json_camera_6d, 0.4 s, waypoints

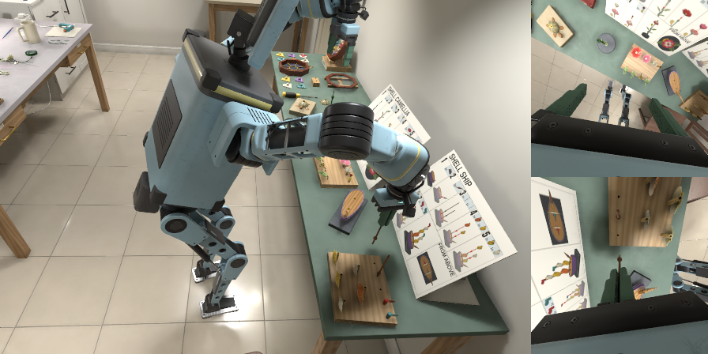R 354 133 983, -9 75 66, -97 8 -21, 4. L 263 -439 1194, -8 74 66, 33 65 -69, 110. Base. Camera 890, 8 -74 -66
{"right": {"position": [0.354, 0.133, 0.983], "rotation": [0.212, 0.661, -0.720, -0.973, 0.079, -0.215], "gripper": 0.004}, "left": {"position": [0.263, -0.439, 1.194], "rotation": [0.941, -0.166, 0.296, 0.331, 0.647, -0.687], "gripper": 0.110}, "base": [0.000, 0.000, 0.000]}

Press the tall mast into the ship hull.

{"right": {"position": [0.347, 0.020, 1.074], "rotation": [0.219, 0.665, -0.714, -0.971, 0.080, -0.224], "gripper": 0.000}, "left": {"position": [0.263, -0.438, 1.194], "rotation": [0.941, -0.166, 0.296, 0.331, 0.647, -0.687], "gripper": 0.110}, "base": [0.000, 0.000, 0.000]}
